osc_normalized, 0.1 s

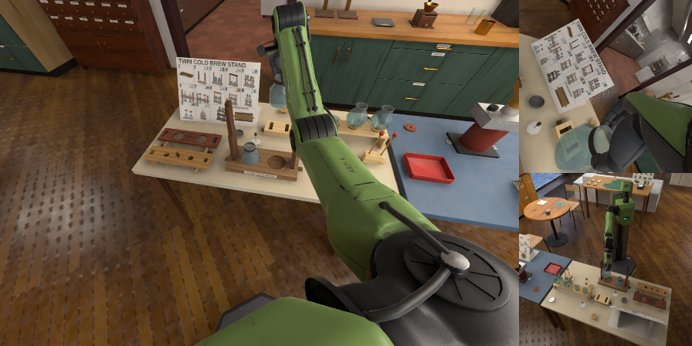R 709 -391 337, -4 -27 -96, 99 -13 0, 40, tips 16 18 124, 23 73 125, 6 73 125, -10 43 56. Base. Head -25 52. Camera 118 -32 685, 56 -26 -79, -42 -91 0

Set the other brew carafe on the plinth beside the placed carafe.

[0.000, 0.000, 0.000, 0.000, 0.000, 0.000, 0.47, 0.000, 0.000, 0.000, 0.000, 0.000, 0.000, 0.000, 0.000, 0.000, 0.000, 0.000, 0.000, 0.000, 0.000, 0.000, 0.000, 0.000]
